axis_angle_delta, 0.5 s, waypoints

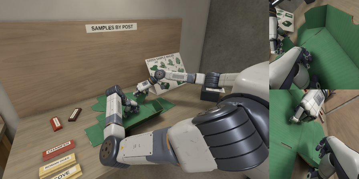R 707 7 38, 36 7 -93, 18 97 14, 29, tips 17 17 107, 16 77 108, 6 44 74, -10 41 66, -21 39 59. L 595 143 -3, 2 3 -100, -15 99 2, 24, tips 13 -20 106, 17 -74 105, 6 -44 73, -10 -41 65, -21 -39 58. Base. Camera -16 465 508, 78 -45 -43, -52 -86 -5

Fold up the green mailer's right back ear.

right position: 0.7 7.8 0.0; rotation: -0.03 0.02 -1.00 7.4; gripper: 2.8; thumb: -0.1 0.0 0.0; index: 0.0 0.0 0.0; middle: 0.0 0.0 0.0; ring: 0.0 0.0 0.0; little: 0.0 0.0 0.0
left position: -0.1 0.2 -2.1; rotation: -0.01 1.00 0.10 1.2; gripper: 2.7; thumb: 0.4 0.2 0.1; index: -0.1 -0.1 0.3; middle: 0.0 0.0 0.0; ring: 0.0 0.0 0.0; little: 0.1 0.0 -0.1
base: 0.0 0.0 0.0
